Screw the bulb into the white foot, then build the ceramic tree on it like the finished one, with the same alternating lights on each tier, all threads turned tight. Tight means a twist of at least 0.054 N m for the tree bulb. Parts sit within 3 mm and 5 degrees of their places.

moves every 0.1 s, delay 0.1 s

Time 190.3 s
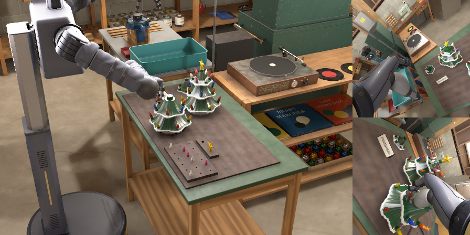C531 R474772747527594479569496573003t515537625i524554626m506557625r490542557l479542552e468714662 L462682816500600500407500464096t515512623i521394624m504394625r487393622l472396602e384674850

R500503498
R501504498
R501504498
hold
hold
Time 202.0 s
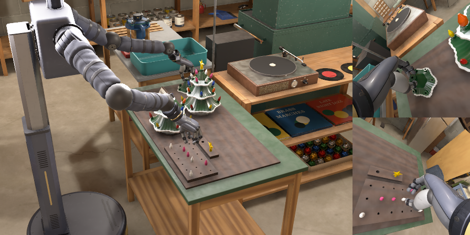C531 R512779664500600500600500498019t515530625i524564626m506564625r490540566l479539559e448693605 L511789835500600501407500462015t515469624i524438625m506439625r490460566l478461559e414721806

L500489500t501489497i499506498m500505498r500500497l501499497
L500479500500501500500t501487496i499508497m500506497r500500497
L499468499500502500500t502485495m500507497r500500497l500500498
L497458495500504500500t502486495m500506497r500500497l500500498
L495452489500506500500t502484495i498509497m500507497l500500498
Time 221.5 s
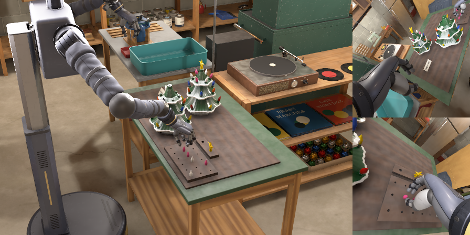C531 R506794679499600500599501511018t515530624i523563626m507564625r490540566l479539560e449706612 L436721827500600500403500525034t515478624i524429625m506429625r490460566l479461559e340701847

R500515500
R500507500
hold
hold
Rt500503500i500495500m500496500
Rt500504500m500495500
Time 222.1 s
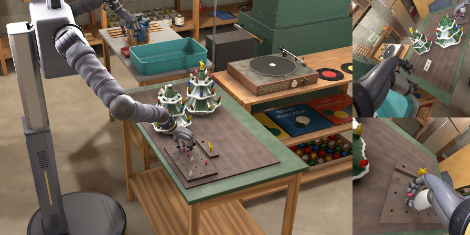C531 R506800679500600500599500512018t515530624i523563626m507563625r490540566l479539560e449710614 L436721827500600500403500525034t515478624i524429625m506429625r490460566l479461559e340701847

Ri500494500m500495500
Rt500504500i500494500m500495500
R500500500t499503500i500494500m500495500
Rt499504500i500494499m500495500
Rt500502499i500498499m500499499
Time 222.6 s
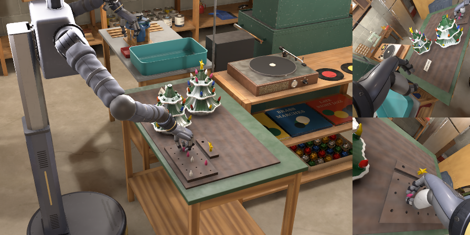C531 R506800679500600500599500512006t515535625i524555626m507556626r490540566l479539560e449710614 L436721827500600500403500525034t515478624i524429625m506429625r490460566l479461559e340701847

Rt501507498i499497498m499497498r500500498l500500498
Rt501508497r500500497l501500497
Rt501508498i499496499m499495498
R500499500r500500497l501501497
R500493500i499495499r500500497
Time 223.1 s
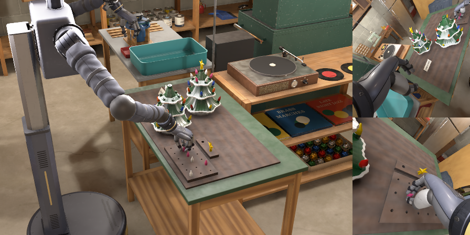C531 R506800679500600500599500512004t515536624i524554626m506556625r490540563l479539557e449710615 L436721827500600500403500525034t515478624i524429625m506429625r490460566l479461559e340701847

R500485500l501500498
R500476502500499501500r500500497l500500498
R500469504500497502500
R500461511499494503500
R500456518498491505500r500501498l500501498
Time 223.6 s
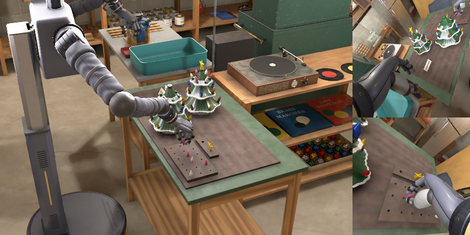C531 R505788680498600499599502515003t515536624i524553626m506555625r490540559l479540554e450705612 L436721827500600500403500525034t515478624i524429625m506429625r490460566l479461559e340701847

R500456527497490506500
R499459533497490506500e519488513
R498464538498490506500r500502499l500501499
R498467541498490506500
R498471544497491505500
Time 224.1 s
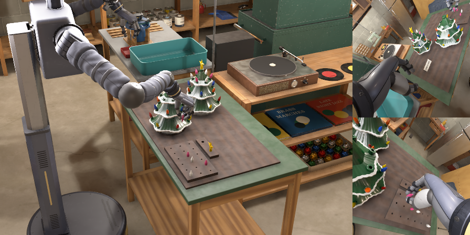C531 R504766697488599494594513532003t515536624i524553626m506555625r490542557l478541552e458698616 L436721827500600500403500525034t515478624i524429625m506429625r490460566l479461559e340701847

R498474546496491505500
R497477548496490505500
R497480549497490505500e523496544
R497483550497490505500
R496486550496491504500
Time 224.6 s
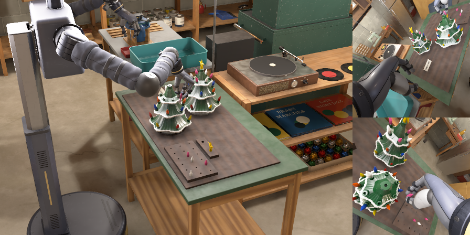C531 R502753723481597484585524548003t515536624i524553626m506555625r490542557l478541551e470698637 L436721827500600500403500525034t515478624i524429625m506429625r490460566l479461559e340701847

R495490548496491503500
R495495544497492503500
R495502534498495502500
R494508521499497501500
R496511508
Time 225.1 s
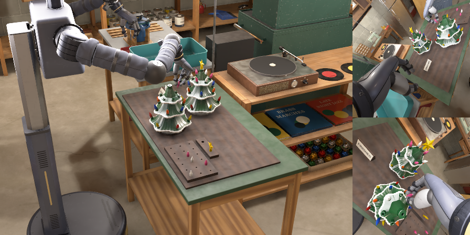C531 R500750745478594475576532557003t515536624i524553626m506555625r490542557l478541551e476697662 L436721827500600500403500525034t515478624i524429625m506429625r490460566l479461559e340701847

R497511500
R498507497
hold
R500500500500500500500
hold
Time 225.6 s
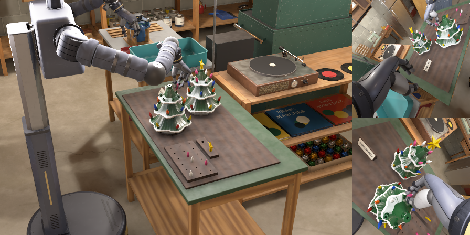C531 R498754745478594475575532557003t515536624i524553626m506555625r490542557l478541551e476699664 L436721827500600500403500525034t515478624i524429625m506429625r490460566l479461559e340701847

hold
R500501500
R499502500499500500500
R498505499
R499506499
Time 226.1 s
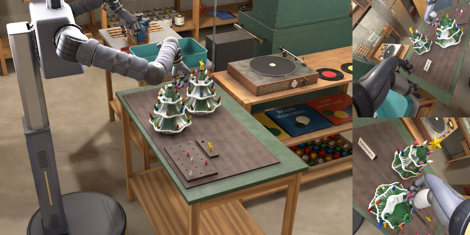C531 R498755746478594475575533557003t515536624i524553626m506555625r490542557l478541551e476699664 L436721827500600500403500525034t515478624i524429625m506429625r490460566l479461559e340701847

R499504499
hold
R500500499
hold
Rt500507498m501497499
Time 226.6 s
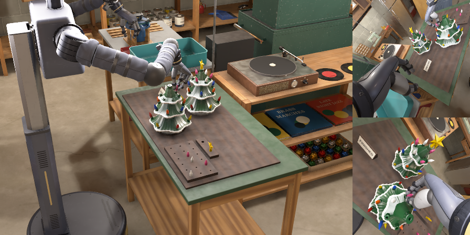C531 R498756745478594474575533557003t515536624i524553626m506555625r490542557l478541551e475700664 L436721827500600500403500525034t515478624i524429625m506429625r490460566l479461559e340701847

R499502500t500505498i499497499m501498499r499500501l501500501
R498503500
R497504499r500500502l501499502e500500499
R498504499e501498499
hold
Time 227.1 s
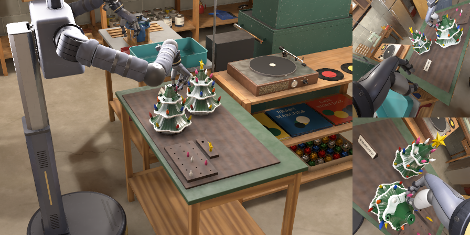C531 R497758745478594474575533557004t515536624i524553626m507556625r490542558l479541553e475700664 L436721827500600500403500525034t515478624i524429625m506429625r490460566l479461559e340701847

hold
Rt501507499
Rt501508498m499496499r500500499l500500499
Rt501506498m500497499
Rt500502499i500499499m500499499l500501500
Rt500499500i500501500m500501500r500500501l500500501
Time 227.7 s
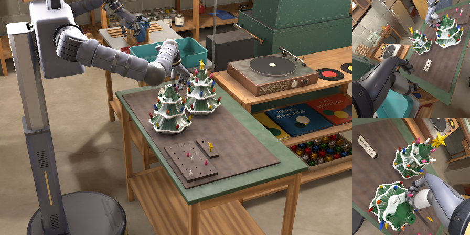C531 R497758745478594475575533557004t515536624i524553626m506556626r490542558l479541553e475700664 L436721827500600500403500525034t515478624i524429625m506429625r490460566l479461559e340701847

R500500500t500498500i500502500m500502500r500500501
R500499500t500496500i500504500m500504500
Rt500495500i500505500m500505500
R500498500t500495500i500509500m500506500r500499503l500500502
R501497500t500499500m500504500r500499504l500500503
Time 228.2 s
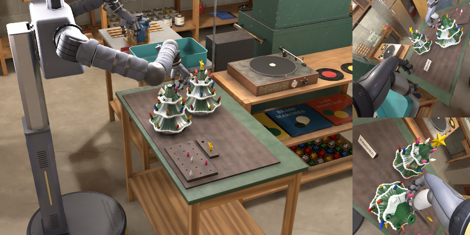C531 R497758745478594474575533557012t515531624i524557625m506560625r490542559l478541554e475700664 L436721827500600500403500525034t515478624i524429625m506429625r490460566l479461559e340701847

R501496501i500504500r500499504
R502491503r500498503
R504485504r500499503l500500502
R506483500
R506485493501501499500l501499503
